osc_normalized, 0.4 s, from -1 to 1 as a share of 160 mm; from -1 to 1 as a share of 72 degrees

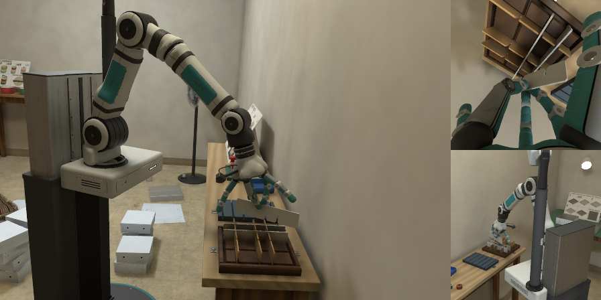R 612 -28 130, 36 -1 -93, 4 100 1, 3, tips 0 -6 145, 112 -36 129, 7 9 146, -7 10 146, -112 -36 129. Base. Camera 798 -960 551, -30 92 -27, 94 33 7

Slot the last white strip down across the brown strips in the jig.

[0.003, -0.363, -0.040, -0.006, -0.006, 0.220, 0.99, 0.000, 0.000, 0.000, 0.000, 0.000, 0.000, 0.000, 0.000, 0.000, 0.000, 0.000, 0.000, 0.000, 0.000, 0.000, 0.000, 0.000, 0.000]
